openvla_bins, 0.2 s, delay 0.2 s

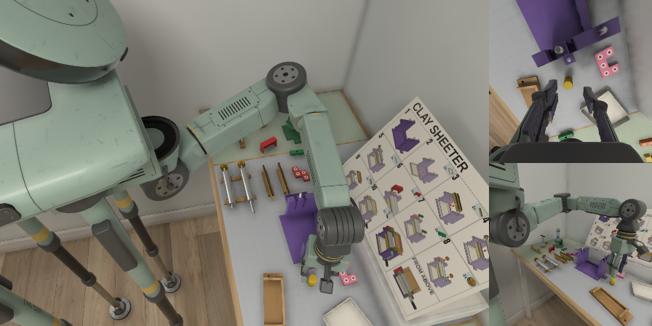R 175 264 808, 1 61 79, 98 14 -12, 46. Base. Camera 877, -1 -62 -79

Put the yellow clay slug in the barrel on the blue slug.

125 129 131 128 128 128 97 128 128 128
